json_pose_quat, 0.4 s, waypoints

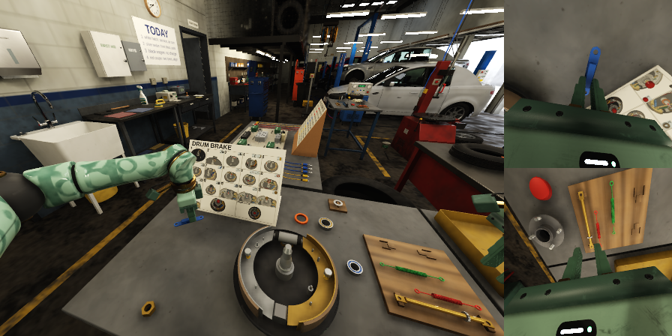R 444 -392 1065, 0 -1 -100, 100 -1 0, 24. L 492 315 971, 0 0 -100, 80 59 0, 11. Base. Head 14 31. Camera 155 23 1395, 83 21 -51, 25 -97 0
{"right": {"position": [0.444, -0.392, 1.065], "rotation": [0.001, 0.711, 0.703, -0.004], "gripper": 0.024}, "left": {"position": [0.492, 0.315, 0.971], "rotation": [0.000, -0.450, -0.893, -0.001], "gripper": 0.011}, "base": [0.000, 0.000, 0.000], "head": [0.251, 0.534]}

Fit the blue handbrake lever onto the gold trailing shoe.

{"right": {"position": [0.444, -0.392, 1.064], "rotation": [0.001, 0.711, 0.703, -0.003]}, "left": {"position": [0.474, 0.224, 1.003], "rotation": [-0.001, -0.688, -0.726, -0.003], "gripper": 0.000}}
